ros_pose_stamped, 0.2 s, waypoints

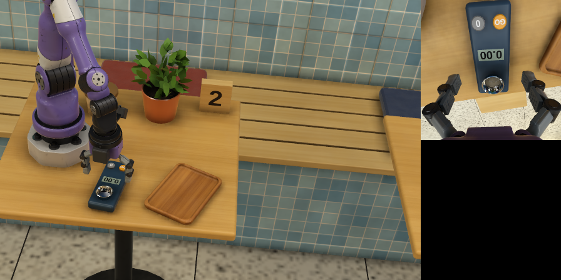R 138 -142 54, 1 9 -100, 99 -15 0, 82. Camera 340 -1276 1108, 1 78 -63, 100 5 8
pose: {position: {x: 0.1377, y: -0.1417, z: 0.0538}, orientation: {x: -0.757, y: -0.651, z: -0.033, w: 0.030}}
gripper: {position: 0.0818}

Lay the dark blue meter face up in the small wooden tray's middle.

pose: {position: {x: 0.1420, y: -0.1315, z: 0.0388}, orientation: {x: -0.757, y: -0.651, z: -0.033, w: 0.030}}
